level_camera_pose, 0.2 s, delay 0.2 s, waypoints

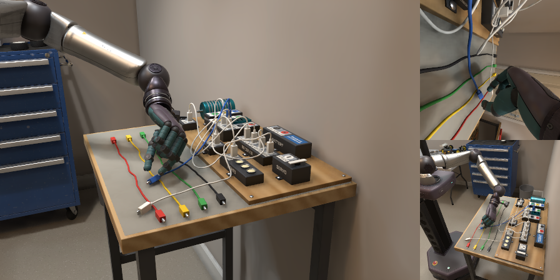R -120 336 764, -40 68 -62, 84 0 -55, 12, tips 15 27 125, 15 65 126, 6 44 74, -10 40 66, -22 39 60. Base. Camera 1190, -1 34 94, 100 2 0
R470584441460568438584500445012t500500500i500500500m500500500r500500500l500500500 B500500500

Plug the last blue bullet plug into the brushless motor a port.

R469589441460568438584500446013t500499500i500501500m499500499r500500499
